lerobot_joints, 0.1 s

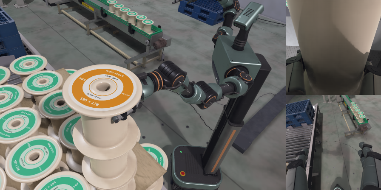R joints 47 119 122 -91 97 -22, 354 -523 1576, 54 -55 -63, -76 -64 -9, 126, tips 0 -75 146, 12 74 147, -12 74 147. L joints 100 38 39 -3 -44 -96, 669 751 1728, 77 64 5, -64 76 3, 120, tips 0 72 145, 12 -67 149, -12 -64 147. Torso joints 887. Camera 565 1143 2112, 1 -74 -67, -100 -7 6
{"right_j1.pos": 46.5, "right_j2.pos": 119.1, "right_j3.pos": 121.8, "right_j4.pos": -91.4, "right_j5.pos": 96.6, "right_j6.pos": -21.9, "right_grip.pos": 100, "right_thumb_x.pos": 0.0, "right_thumb_y.pos": -74.9, "right_thumb_z.pos": 145.6, "right_index_x.pos": 11.5, "right_index_y.pos": 73.6, "right_index_z.pos": 146.7, "right_middle_x.pos": -11.5, "right_middle_y.pos": 73.6, "right_middle_z.pos": 146.7, "left_j1.pos": 99.9, "left_j2.pos": 38.3, "left_j3.pos": 39.4, "left_j4.pos": -2.6, "left_j5.pos": -44.2, "left_j6.pos": -96.1, "left_grip.pos": 95, "left_thumb_x.pos": 0.0, "left_thumb_y.pos": 72.0, "left_thumb_z.pos": 144.8, "left_index_x.pos": 11.5, "left_index_y.pos": -67.0, "left_index_z.pos": 148.5, "left_middle_x.pos": -11.5, "left_middle_y.pos": -63.5, "left_middle_z.pos": 147.3, "t1.pos": 887.0}

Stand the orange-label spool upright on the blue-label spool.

{"right_j1.pos": 46.7, "right_j2.pos": 118.9, "right_j3.pos": 121.8, "right_j4.pos": -91.5, "right_j5.pos": 96.9, "right_j6.pos": -21.9, "right_grip.pos": 100, "right_thumb_x.pos": 0.0, "right_thumb_y.pos": -74.9, "right_thumb_z.pos": 145.6, "right_index_x.pos": 11.5, "right_index_y.pos": 73.6, "right_index_z.pos": 146.8, "right_middle_x.pos": -11.5, "right_middle_y.pos": 73.6, "right_middle_z.pos": 146.8, "left_j1.pos": 99.1, "left_j2.pos": 38.5, "left_j3.pos": 40.3, "left_j4.pos": -2.2, "left_j5.pos": -44.5, "left_j6.pos": -95.9, "left_grip.pos": 83, "left_thumb_x.pos": 0.0, "left_thumb_y.pos": 48.3, "left_thumb_z.pos": 150.0, "left_index_x.pos": 11.5, "left_index_y.pos": -48.4, "left_index_z.pos": 152.5, "left_middle_x.pos": -11.5, "left_middle_y.pos": -32.3, "left_middle_z.pos": 149.5, "t1.pos": 887.2}
